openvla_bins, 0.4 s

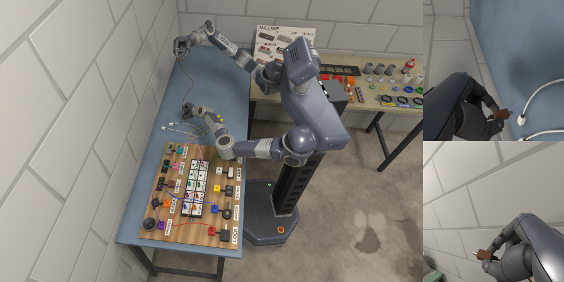R -149 -395 1258, -13 96 -25, -90 -22 -37, 3, tips 16 33 124, 16 57 126, 7 45 63, -10 43 56, -22 42 51. L -167 -151 1629, -72 42 56, -3 78 -62, 2, tips 15 -34 124, 16 -58 125, 7 -44 64, -9 -41 57, -21 -40 52. Base. Camera 1289, 0 -61 -79

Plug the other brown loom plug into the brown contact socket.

145 198 145 197 72 148 1 128 128 128 128 128 128 128 128 128 128 128 128 128 128 128 120 162 52 125 144 120 0 128 128 128 128 128 128 128 127 127 127 127 127 128 127 127 128 128 128
